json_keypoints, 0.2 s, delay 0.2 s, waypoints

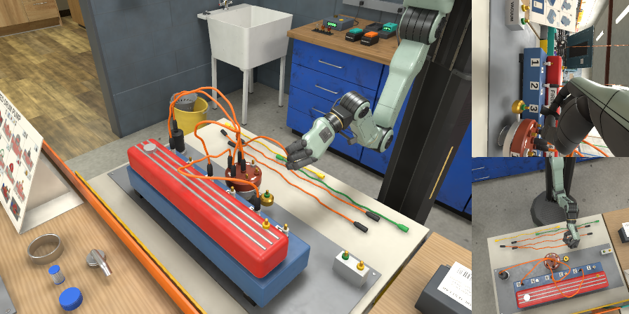R 627 230 984, 71 -35 -62, 52 85 11, 0, tips 24 43 126, 24 71 131, 8 54 75, -14 52 68. Base. Camera 982 1008 1618, -20 -78 -59, -97 25 -1
{"arm": {"points": [541.9, 272.4, 1057.5, 621.3, 221.8, 982.4, 631.8, 239.0, 984.6], "thumb": [24.1, 43.4, 125.8], "index": [24.1, 71.4, 131.1], "middle": [8.4, 54.1, 75.4], "ring": [-13.6, 51.9, 67.8]}, "base": [0.0, 0.0, 0.000]}

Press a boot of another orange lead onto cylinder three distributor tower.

{"arm": {"points": [603.1, 256.1, 1061.3, 696.4, 200.0, 1009.8, 705.3, 217.9, 1010.4], "thumb": [26.8, 69.1, 109.9], "index": [31.0, 41.1, 108.8], "middle": [8.4, 53.3, 75.8], "ring": [-13.6, 52.0, 67.9]}, "base": [-0.1, 0.0, 0.000]}
